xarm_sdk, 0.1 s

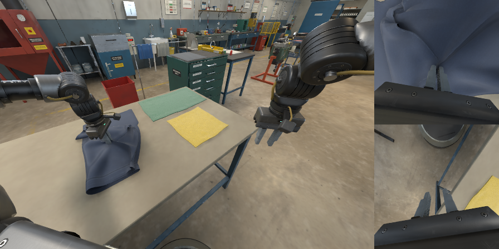R 476 -182 972, 0 0 -100, 1 100 0, 30. L 463 480 838, 5 1 -100, -96 -28 -5, 6. Base. Head 12 40. Camera 133 17 1293, 75 16 -64, 21 -98 0
right.set_servo_cartesian([475.9, -182.1, 971.5, 180.0, 0.2, 179.5])
right.set_gripper_position(234)
left.set_servo_cartesian([463.4, 480.4, 838.2, -176.9, -0.1, -73.5])
left.set_gripper_position(45)
base.move(0.0, 0.0, 0.0)
head.move(11.9, 40.0)

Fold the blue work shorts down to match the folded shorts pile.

right.set_servo_cartesian([476.1, -181.7, 971.6, 180.0, 0.2, 179.5])
left.set_servo_cartesian([461.6, 480.1, 837.0, -177.1, -0.1, -73.5])
left.set_gripper_position(148)
head.move(12.1, 40.0)
